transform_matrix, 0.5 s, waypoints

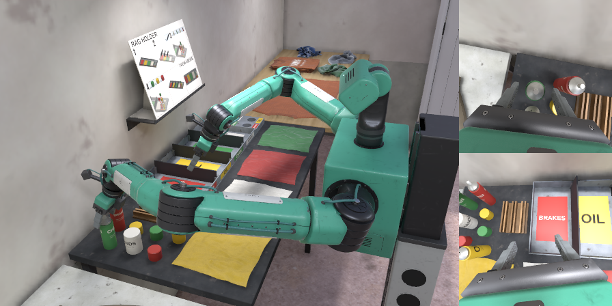R 657 -96 176, 49 11 -86, 21 -98 0, 80. L 822 237 119, 42 1 -91, 1 -100 -1, 70. Base. Camera 29 1098 922, 33 -82 -47, -93 -36 -3
right matrix: 0.846 0.208 0.491 0.657 0.177 -0.978 0.109 -0.096 0.503 -0.005 -0.864 0.176; gripper: 0.080
left matrix: 0.909 0.010 0.416 0.822 0.004 -1.000 0.014 0.237 0.416 -0.011 -0.909 0.119; gripper: 0.070
base: 0.000 0.000 0.000

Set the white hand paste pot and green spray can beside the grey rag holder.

left matrix: 0.908 0.010 0.418 0.822 0.008 -1.000 0.007 0.237 0.418 -0.003 -0.908 0.091
